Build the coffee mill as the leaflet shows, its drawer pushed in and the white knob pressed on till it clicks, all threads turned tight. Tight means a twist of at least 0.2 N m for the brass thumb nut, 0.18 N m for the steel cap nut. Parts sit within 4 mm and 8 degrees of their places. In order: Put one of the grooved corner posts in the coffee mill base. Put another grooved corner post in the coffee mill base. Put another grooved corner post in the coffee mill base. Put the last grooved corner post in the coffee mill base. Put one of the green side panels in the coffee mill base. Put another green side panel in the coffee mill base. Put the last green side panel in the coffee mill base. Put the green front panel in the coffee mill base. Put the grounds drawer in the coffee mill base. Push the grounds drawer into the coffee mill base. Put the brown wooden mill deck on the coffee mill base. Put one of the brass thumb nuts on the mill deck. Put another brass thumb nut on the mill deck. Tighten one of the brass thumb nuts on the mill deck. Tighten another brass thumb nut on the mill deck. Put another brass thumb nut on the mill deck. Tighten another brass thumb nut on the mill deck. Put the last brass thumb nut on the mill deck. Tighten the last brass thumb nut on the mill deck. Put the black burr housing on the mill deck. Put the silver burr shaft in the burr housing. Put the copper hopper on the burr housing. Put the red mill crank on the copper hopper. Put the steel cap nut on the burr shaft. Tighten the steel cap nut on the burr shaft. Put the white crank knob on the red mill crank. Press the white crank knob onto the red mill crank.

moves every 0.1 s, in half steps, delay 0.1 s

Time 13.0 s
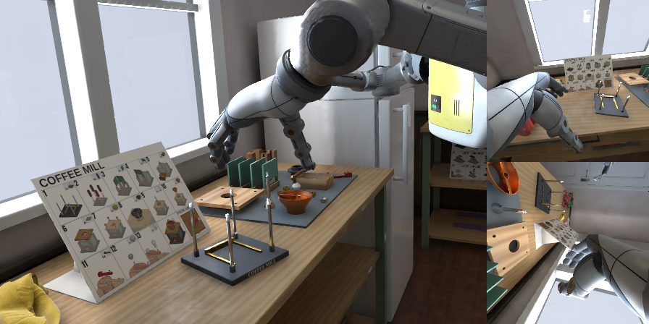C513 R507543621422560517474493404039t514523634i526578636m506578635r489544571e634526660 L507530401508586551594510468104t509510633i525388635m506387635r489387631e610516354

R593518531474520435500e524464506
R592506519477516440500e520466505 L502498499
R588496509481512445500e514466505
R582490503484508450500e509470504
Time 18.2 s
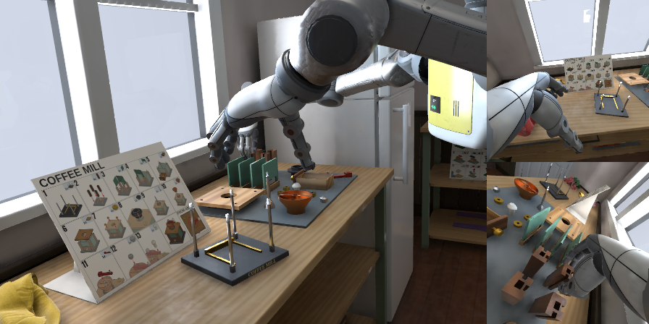C513 R502588672500600500452500412039t514523634i526578636m506578635r489544571e579528644 L507530401508586551594510468104t509510633i525388635m506387635r489387631e610516354

Rt500503500i500496500m500497500
R501498498t501505500i500495500m500495500
Ri500494500m500495500
Rt501504500i500494500m500495500
Ri500494500m500495500
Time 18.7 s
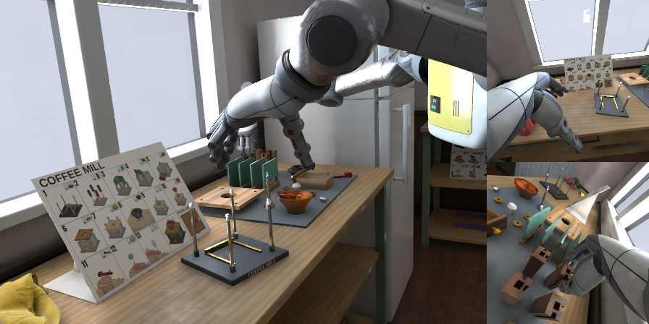C513 R502588672500600500452500412030t515527634i526573636m506574635r489544571e579528644 L507530401508586551594510468104t509510633i525388635m506387635r489387631e610517354

Rt500503501i500494500m500495500
Rt500498501i500499500m500498500
Rt501510497i499495498m500496498r500500499
Rt502521493i498491496m500492496r500500497
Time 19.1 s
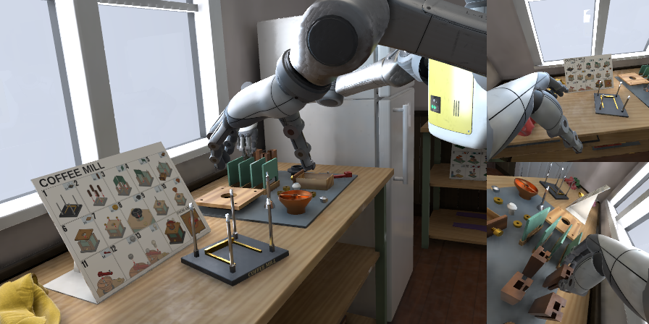C513 R502587672500600500452500412025t515528635i526568636m506570636r489544571e579528644 L507530401508586551594510468104t509510633i525388635m506387635r489387631e610517354

Rt503529490i498487496m500488495
R504484499t502527491i498487496r500500497
R504458499t502526491i498486496m499487495r500500497
R502428493500502500500t502526491r500500497
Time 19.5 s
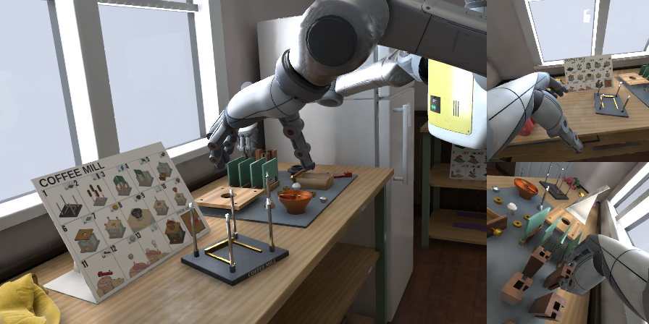C513 R502587672500600500452500412021t515531634i525568635m507569635r489544568e580528645 L507530401508586551594510468104t509510633i525388635m506387635r489387631e610517354

R500404484500504500500t502526491r500500497e524468520
R499392473500508500500t502526491r500501497e530462525
R495392460498512501500t502526491r500501497e531466523
R488410441498518501500t502527491r500501497e530480519
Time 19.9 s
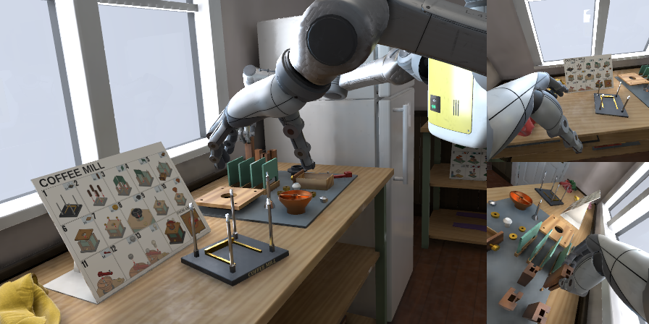C513 R501568669500600501449501414021t515531634i525568635m506569635r489544564e586521650 L507530401508586551594510468104t509510633i525388635m506387635r489387631e610516354

R484438419500524500500t502527491r500501498e534492518
R479464400498530501500t502527490r500501498e537502515
R478482390498534501500t502526490r500501499
R478490388498534501500t502526491
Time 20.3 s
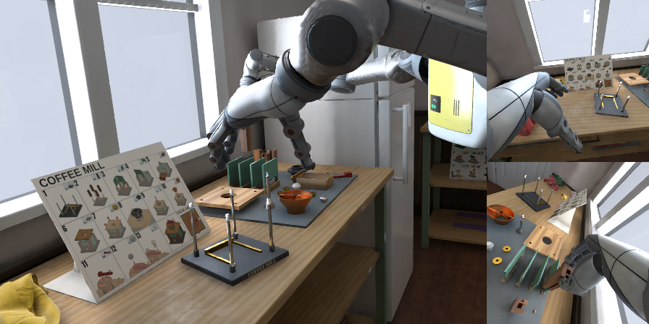C513 R497554653500600501435501424021t515531634i525568636m506569635r489545561e594519654 L507530401508586551594510468104t509510633i525388635m506387635r489387631e610516354

R477494386499534502500t502526491
R478494388499534502500t502526491
R478494388499534502500t501526491
R477492386499534502500t501526491
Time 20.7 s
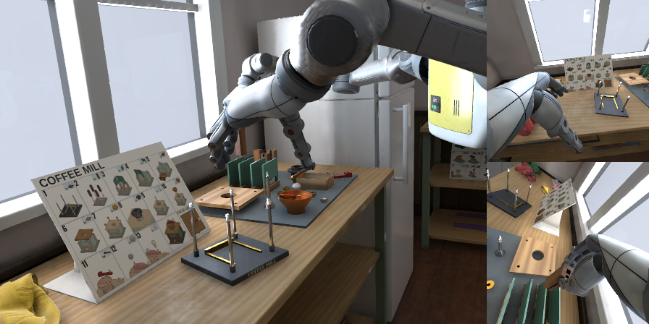C513 R492552629501600501418501443021t515531634i525568636m506569635r489546560e596520655 L507530401508586551594510468104t509510633i525388635m506387635r489387631e610516354

R478492388498534501500t501526491
R476492388498534501500t501526491
R477492390499534502500t501526491
R478492390501534502500t501526491
